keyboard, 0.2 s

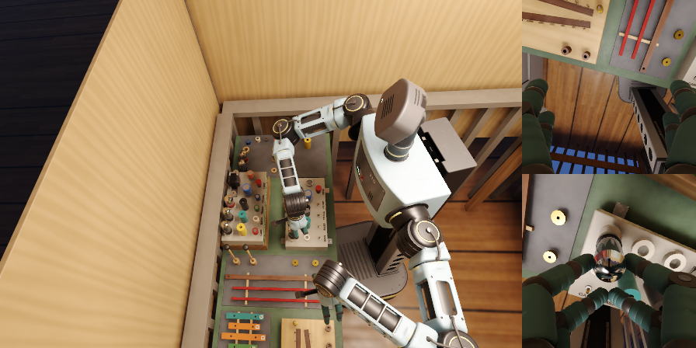R -8 1210 480, 0 100 0, -33 0 94, 24, tips 19 -20 131, 19 21 131, -19 7 127, -19 -8 127. L 70 1057 198, 0 100 0, -19 0 98, 112, tips 19 66 131, 19 -66 131, -19 -66 131, -19 66 131. Base. Camera 2176, -10 85 51, 99 12 0

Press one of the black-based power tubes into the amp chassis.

R> a1 w2 x15
